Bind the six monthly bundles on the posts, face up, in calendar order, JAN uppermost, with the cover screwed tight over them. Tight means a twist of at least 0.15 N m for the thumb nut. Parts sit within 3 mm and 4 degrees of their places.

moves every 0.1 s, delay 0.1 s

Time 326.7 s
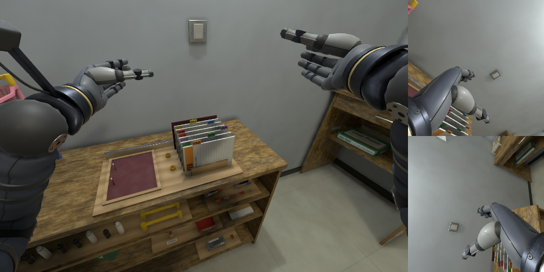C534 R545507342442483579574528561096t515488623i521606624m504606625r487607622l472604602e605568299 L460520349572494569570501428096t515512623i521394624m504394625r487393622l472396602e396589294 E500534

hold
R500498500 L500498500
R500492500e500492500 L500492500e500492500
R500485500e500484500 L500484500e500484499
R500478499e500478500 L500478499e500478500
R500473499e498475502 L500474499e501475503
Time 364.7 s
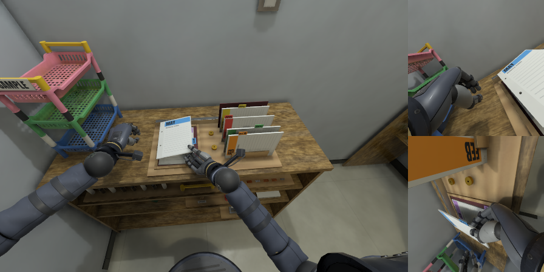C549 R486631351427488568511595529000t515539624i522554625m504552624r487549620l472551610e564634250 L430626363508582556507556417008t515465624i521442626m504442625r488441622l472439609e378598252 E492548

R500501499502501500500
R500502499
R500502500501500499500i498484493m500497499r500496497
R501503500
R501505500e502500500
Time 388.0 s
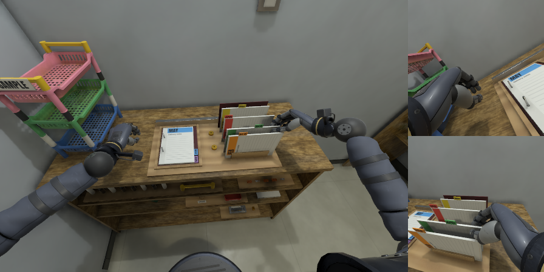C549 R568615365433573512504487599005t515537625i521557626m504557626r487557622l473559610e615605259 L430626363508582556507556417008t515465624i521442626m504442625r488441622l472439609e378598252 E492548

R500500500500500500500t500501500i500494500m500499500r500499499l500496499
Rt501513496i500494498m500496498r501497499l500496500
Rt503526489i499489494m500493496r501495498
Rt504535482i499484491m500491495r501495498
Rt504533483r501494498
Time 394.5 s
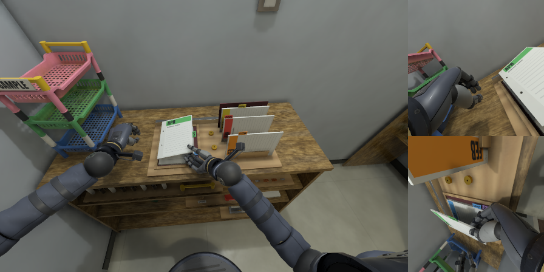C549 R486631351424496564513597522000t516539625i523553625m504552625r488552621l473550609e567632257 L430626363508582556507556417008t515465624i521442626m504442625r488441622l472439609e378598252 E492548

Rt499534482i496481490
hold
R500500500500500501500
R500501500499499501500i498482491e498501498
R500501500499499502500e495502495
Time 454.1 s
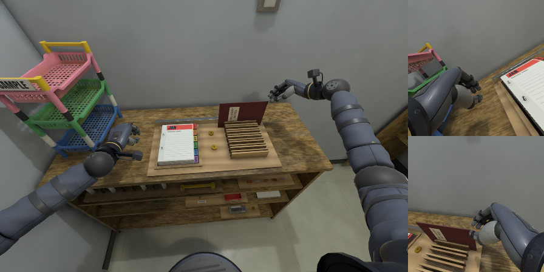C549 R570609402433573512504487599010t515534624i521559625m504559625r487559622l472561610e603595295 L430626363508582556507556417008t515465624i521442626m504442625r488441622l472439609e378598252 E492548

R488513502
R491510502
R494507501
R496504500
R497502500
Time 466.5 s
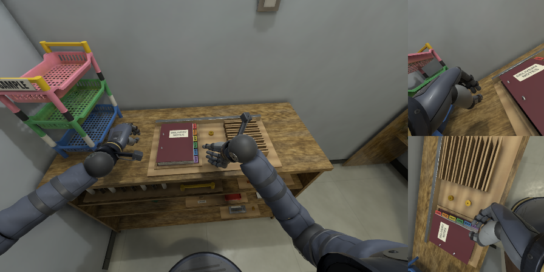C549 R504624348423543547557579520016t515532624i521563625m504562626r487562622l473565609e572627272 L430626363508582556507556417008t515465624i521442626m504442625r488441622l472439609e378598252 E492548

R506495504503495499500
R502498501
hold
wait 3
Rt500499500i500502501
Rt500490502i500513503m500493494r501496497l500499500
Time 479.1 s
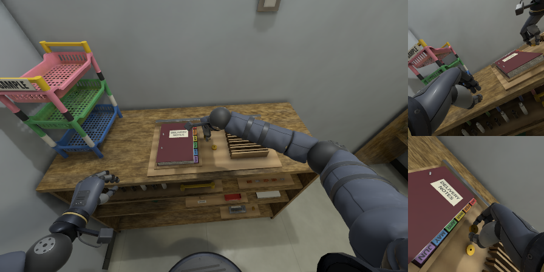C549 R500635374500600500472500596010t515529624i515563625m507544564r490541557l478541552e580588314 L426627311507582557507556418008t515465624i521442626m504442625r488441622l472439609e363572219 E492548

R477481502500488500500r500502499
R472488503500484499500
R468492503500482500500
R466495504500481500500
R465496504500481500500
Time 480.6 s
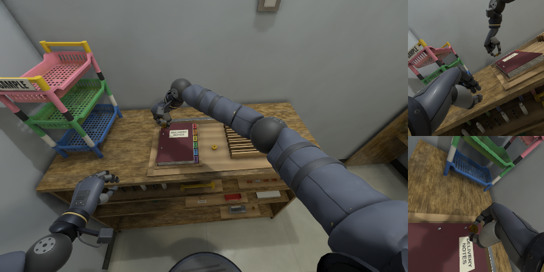C549 R454626379500600499410500543010t515529624i515563625m507545563r490543556l478542551e537577321 L426627311507582557507556418008t515465624i521442626m504442625r488441622l472439609e363572219 E492548

R496502501e495496500
R499501500e500498500
hold
hold
R500500500
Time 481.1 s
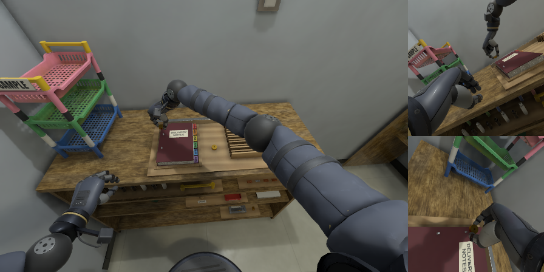C549 R452627379500600500409500542010t515529624i515563625m507545563r490543556l478542551e536576321 L426627311507582557507556418008t515465624i521442626m504442625r488441622l472439609e363572219 E492548

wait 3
R500502500
R500506500
R500510500t502514496e500500499
R500512500e499499500
R501512501e498500500
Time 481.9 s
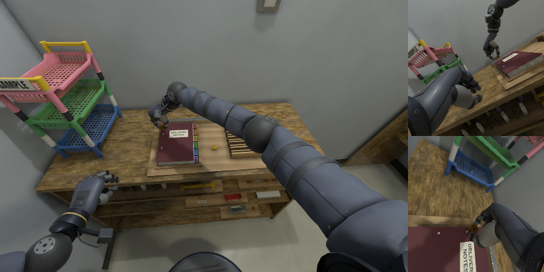C549 R452630379500600500409500542010t515529624i515563625m507545563r490543556l478542551e535576321 L426627311507582557507556418008t515465624i521442626m504442625r488441622l472439609e363572219 E492548

R500513500e498502498
R500510500e498501499
R500507500e499500499
R500505500e499499500
R500504500e500497500
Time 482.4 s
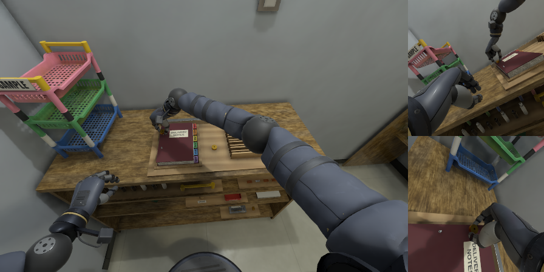C549 R452635379500600500409500542010t516529624i515563625m507545563r490543556l478542551e534576320 L426627311507582557507556418008t515465624i521442626m504442625r488441622l472439609e363572219 E492548

R500503500e500497500
Re500498500
hold
hold
hold
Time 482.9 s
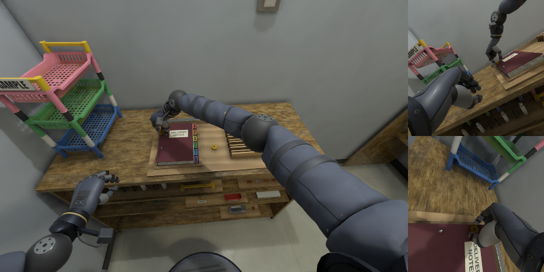C549 R452637379500600500409500542010t516529624i515563625m507545563r490543556l478542551e534576321 L426627311507582557507556418008t515465624i521442626m504442625r488441622l472439609e363572219 E492548

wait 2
Rt500507498i501493498m500500501r500500501l500500501
Rt500496500i500504500m500500502r500499502l500499502
Rt498495500i501505500m500500503
Rt493497500i506503500m500500503r500499502l501499502
Rt488502500i512498500r500500502
R501500500t486506500i514494500m500500502r500500502l501500502
Rt491508500i510493500
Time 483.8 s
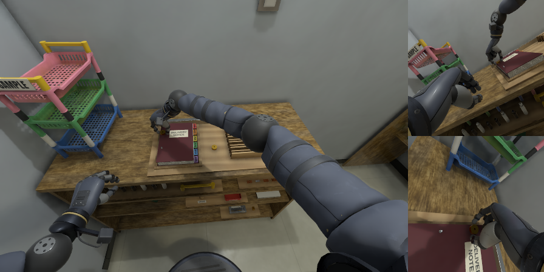C549 R452637379500600500409500542011t502528624i529563625m507545567r490542559l479540554e534576321 L426627311507582557507556418008t515465624i521442626m504442625r488441622l472439609e363572219 E492548

Rt499510500i501491499m500500502r500500501
Rt507513499i494487497r500500501
R500500500t511515498i492485495l500500501
Rt513510498i494489496
Rt513510498i495490496
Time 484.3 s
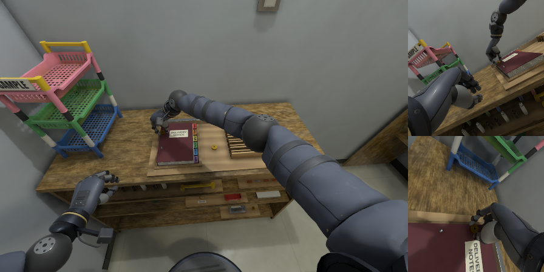C549 R452637379500600500409500542002t503534625i527556625m507545569r490542561l478540555e534576321 L426627311507582557507556418008t515465624i521442626m504442625r488441622l472439609e363572219 E492548

Ri495490496m500500501r500500501
Rt512512496i494490495
Rt512513496
Rt512514495i494489495
Rt511515495i495488495
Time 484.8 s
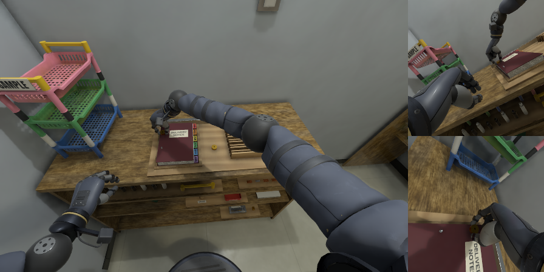C549 R452637379500600500409500542008t510530625i523560625m507545570r490542561l478540555e534576321 L426627311507582557507556418008t515465624i521442626m504442625r488441622l472439609e363572219 E492548

Ri495487495
Rt507517494
Rt500499499i497502500
Rt498496499i499505500
Rt497495500i500505500
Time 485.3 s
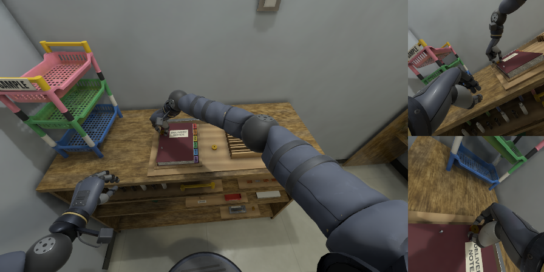C549 R452637379500600500409500542012t517527624i515564625m507545570r490542561l478540555e534576321 L426627311507582557507556418008t515465624i521442626m504442625r488441622l472439609e363572219 E492548

Rt494497500i504503500
Rt489501500i510499500
Rt486505500i514495500
Rt487507500i512493500
Rt496509500i505492499
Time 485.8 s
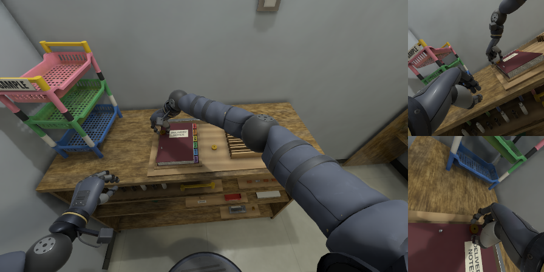C549 R452637379500600500409500542011t502529624i529563626m507545570r490542561l478540555e534576321 L426627311507582557507556418008t515465624i521442626m504442625r488441622l472439609e363572219 E492548

Rt505512499i497489497
Rt511515498i492485496
Rt513510499i493489497
hold
Rt513510498i494490496
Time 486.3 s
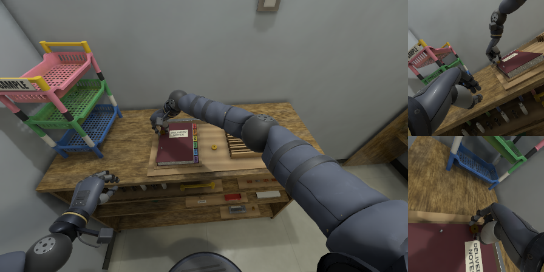C549 R452637379500600500409500542004t504533625i527557626m507545570r490542561l478540555e534576321 L426627311507582557507556418008t515465624i521442626m504442625r488441622l472439609e363572219 E492548

Rt512511497i494490495
Rt512513496
Rt512514495i495488494
Rt511515495i495487495
Rt510516495
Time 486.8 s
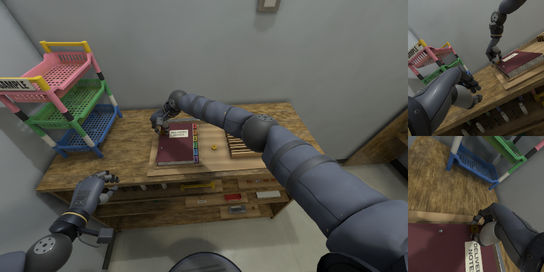C549 R452637379500600500409500542009t512529625i521561625m507545570r490542561l478540555e534576321 L426627311507582557507556418008t515465624i521442626m504442625r488441622l472439609e363572219 E492548

Rt509516495i497486495
Rt502500499i497501500
Rt500497499i498504500
Rt498495499i499505499
Rt497497500i502504500
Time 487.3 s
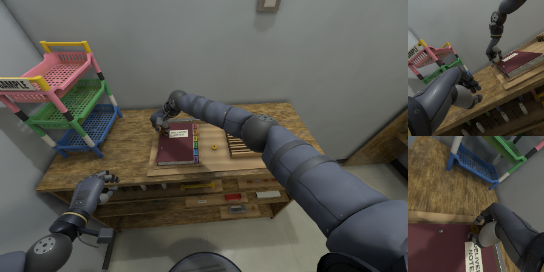C549 R452637379500600500409500542014t516526624i516565625m507545570r490542561l478540555e534576321 L426627311507582557507556418008t515465624i521442626m504442625r488441622l472439609e363572219 E492548

Rt491499500i507501500
Rt487504500i513497500
Rt486507500i513493500
Rt492508500i508492500
Rt501510499i500490498
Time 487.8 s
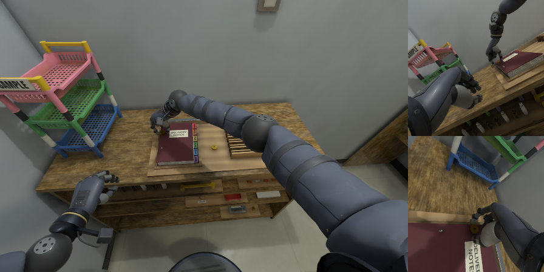C549 R452637379500600500409500542008t500530624i531562626m507545570r490542561l478540555e534576321 L426627311507582557507556418008t515465624i521442626m504442625r488441622l472439609e363572219 E492548

Rt509514498i494486496
Rt511515498i492485495
Rt513509499i494490497
Ri494490496
Rt513510497i494490495
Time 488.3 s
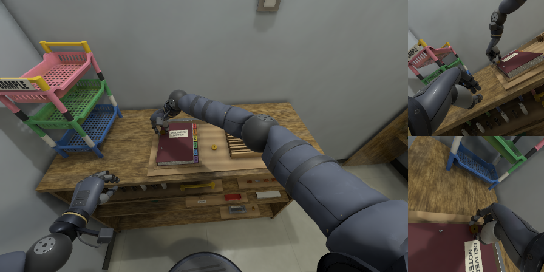C549 R452637379500600500409500542003t504533624i527557625m507545570r490542561l478540555e534576321 L426627311507582557507556418008t515465624i521442626m504442625r488441622l472439609e363572219 E492548

Rt513511497i494489495
Rt513513496i494489495
Rt513514496i494488495
Rt512515495i494487495
Rt511516495
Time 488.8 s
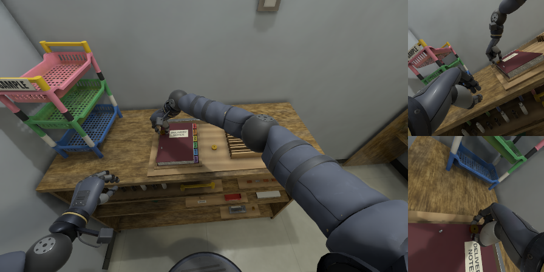C549 R452637379500600500409500542009t511529625i519562626m507545570r490542561l478540555e534576321 L426627311507582557507556418008t515465624i521442626m504442625r488441622l472439609e363572219 E492548

hold
Rt502499499i498502499
Rt500496499i499505500
Rt498495499
Rt494498500i505502500
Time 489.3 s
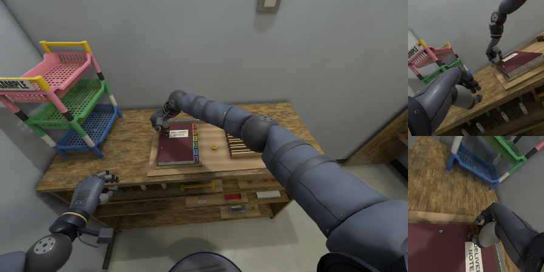C549 R452637379500600500409500542015t516526624i515566625m507545570r490542561l478540555e534576321 L426627311507582557507556418008t515465624i521442626m504442625r488441622l472439609e363572219 E492548

Rt488501500i511498500
Rt486506500i514495500
R500500500t489508500i510493500
Rt497509500i503492499
Rt506512499i496488497
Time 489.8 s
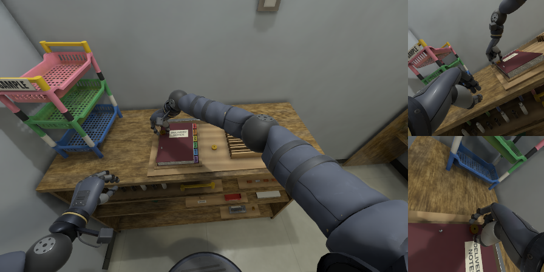C549 R452637379500600500409500542006t500532624i530560625m507545570r490542561l478540555e534576321 L426627311507582557507556418008t515465624i521442626m504442625r488441622l472439609e363572219 E492548

Rt511515498i493485495
Rt513510499i494489497
Ri494490496
Rt513510498
Rt513511497i494489495
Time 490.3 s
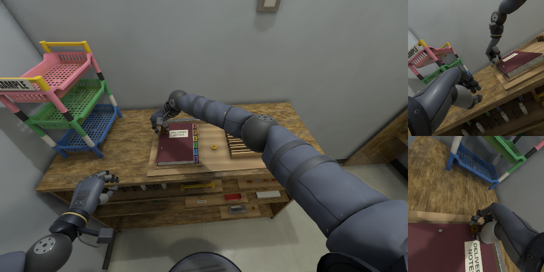C549 R452637379500600500409500542004t504533625i526558625m507545570r490542561l478540555e534576321 L426627311507582557507556418008t515465624i521442626m504442625r488441622l472439609e363572219 E492548

Rt513512496i494489495
Rt513513495i494488494
Rt513514495i495487495
Ri496486495
Rt510516495
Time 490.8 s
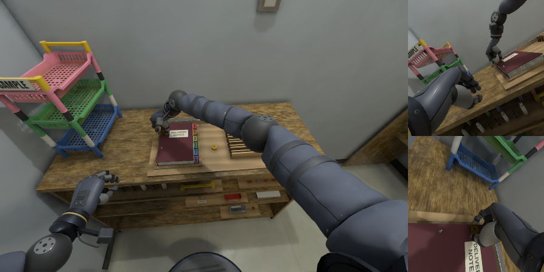C549 R452637379500600500409500542010t513529624i518562626m507545570r490542561l478540555e534576320 L426627311507582557507556418008t515465624i521442626m504442625r488441622l472439609e363572219 E492548

Rt503500500i497501500
Rt501497499i499504499
Rt500496499i499505499
Rt497497500i503503500
Rt491500500i508500500
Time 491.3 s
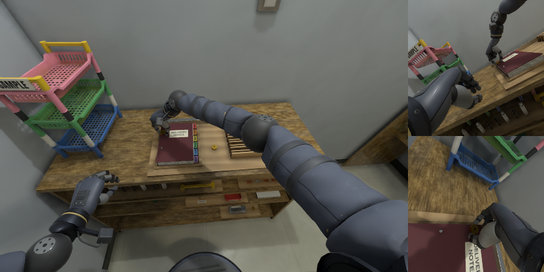C549 R452637379500600500409500542016t515525624i516567625m507545570r490542561l478540555e534576321 L426627311507582557507556418008t515465624i521442626m504442625r488441622l472439609e363572219 E492548

Rt486504500i513496500
Rt487507500i513493500
Rt494508500i507492500
Rt503511499i498489498
Rt510514498i493486496
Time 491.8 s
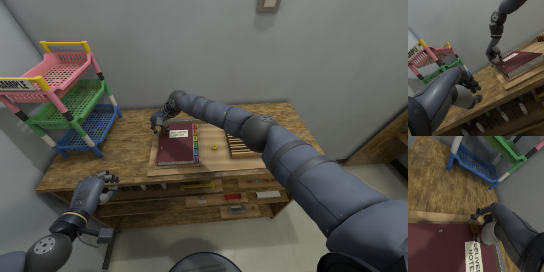C549 R452637379500600500409501542004t501533624i530558625m507545570r490542561l478540555e534576321 L426627311507582557507556418008t515465624i521442626m504442625r488441622l472439609e363572219 E492548

Rt511515497i492486495
Rt512510499i494490497
Rt513510498i494490496
Rt514510497
Ri494489495
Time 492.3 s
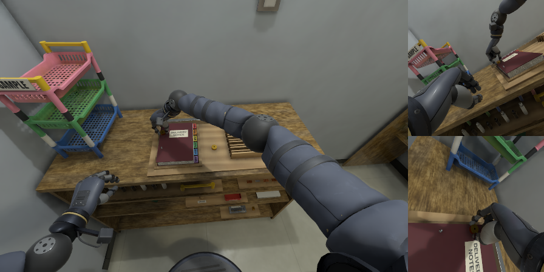C549 R452637379500600500409500542005t505532625i525559626m507545570r490542561l478540555e534576321 L426627311507582557507556418008t515465624i521442626m504442625r488441622l472439609e363572219 E492548

Rt513513496
Rt512515495i495487494
Rt511516495i496487495
hold
hold
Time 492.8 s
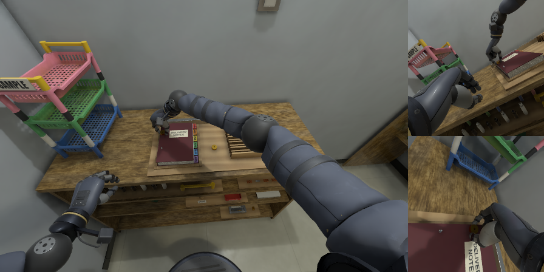C549 R452637379500600500409500542010t514529625i517562626m507545570r490542561l478540555e534576320 L426627311507582557507556418008t515465624i521442626m504442625r488441622l472439609e363572219 E492548

Rt501498499i498502499
Rt501495499i499505499
Rt499496500i501505500
Rt494498500i506502500
Rt488503500i512498500
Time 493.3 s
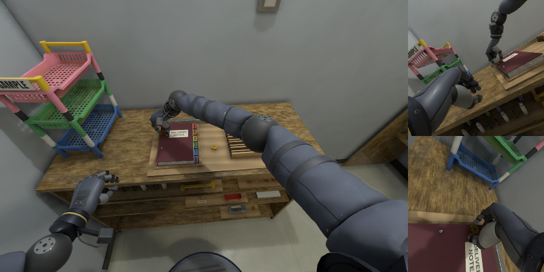C549 R452637379500600500409500542017t514525624i518567625m507545570r490542561l478540555e534576321 L426627311507582557507556418008t515465624i521442626m504442625r488441622l472439609e363572219 E492548

Rt485506500i513494500
Rt490508500i509493500
Rt499510499i501490499
Rt508513499i495487497
Rt511515497i492485495
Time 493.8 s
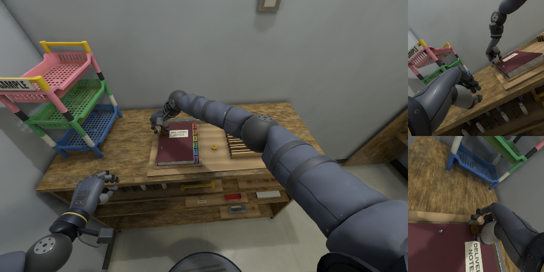C549 R452637379500600500409501542002t502534624i529557625m507545570r490542561l478540555e534576321 L426627311507582557507556418008t515465624i521442626m504442625r488441622l472439609e363572219 E492548

Rt513510499i494490497
hold
Rt513511498i495490496
Rt512512496i494489495
Rt512513495
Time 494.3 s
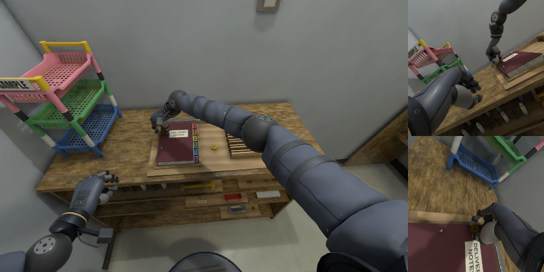C549 R452637379500600500409500542007t508530625i524559626m507545570r490542561l478540555e534576321 L426627311507582557507556418008t515465624i521442626m504442625r488441622l472439609e363572219 E492548

Rt512514495i494488495
hold
Rt509516495i496487495
hold
Rt501500499i497503499
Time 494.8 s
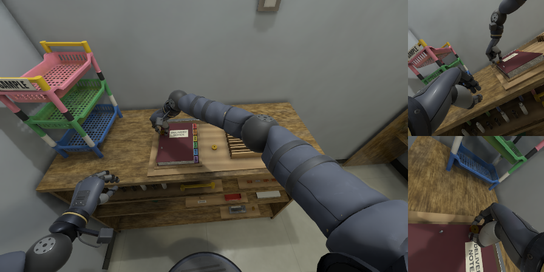C549 R451637379500600500409500542009t517529625i517562626m507545570r490542561l478540555e534576321 L426627311507582557507556418008t515465624i521442626m504442625r488441622l472439609e363572219 E492548

Rt499496499i498505499
Rt498495500i499505500
Rt494497500i503503500
Rt489501500i509500500
Rt485505500i513495500
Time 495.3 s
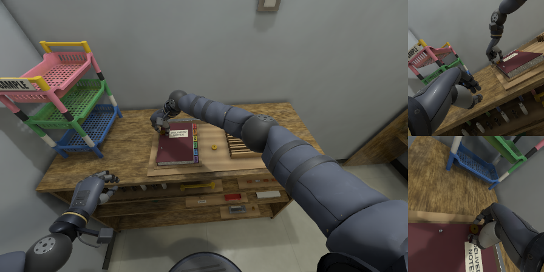C549 R452637379500600500409500542016t511525624i519567625m507545570r490542561l478540555e534576321 L426627311507582557507556418008t515465624i521442626m504442625r488441622l472439609e363572219 E492548

Rt487507500i512493500
Rt495509500i505492500
Rt505512499i497489498
Rt511515498i492485496
Rt514510498i494489496
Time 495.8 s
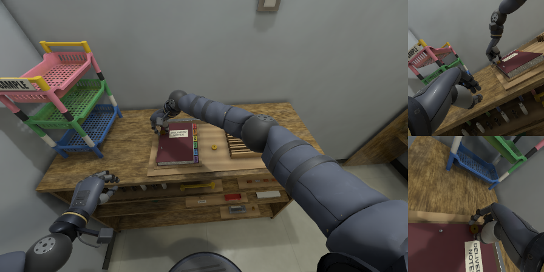C549 R452637379500600500409500542002t502534624i528557625m507545570r490542561l478540555e534576321 L426627311507582557507556418008t515465624i521442626m504442625r488441622l472439609e363572219 E492548

hold
Ri495490496
Rt513511497i494489495
R500500499i493489495
Rt513513496
